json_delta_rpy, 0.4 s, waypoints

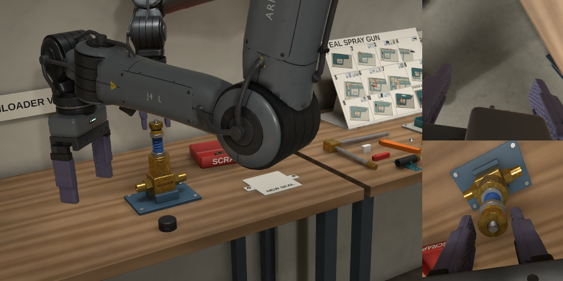R 507 -308 1047, 3 -4 -100, 85 53 0, 43. L 440 90 1072, 0 0 -100, 0 -100 0, 94. Base. Camera -50 794 1421, 34 -88 -33, -94 -34 -5

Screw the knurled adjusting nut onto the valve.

{"right": {"position": {"x": -0.2, "y": 0.1, "z": 0.8}, "rotation": {"roll": 0.0, "pitch": 0.0, "yaw": 22.7}}, "left": {"position": {"x": 0.0, "y": 0.0, "z": -0.1}}}
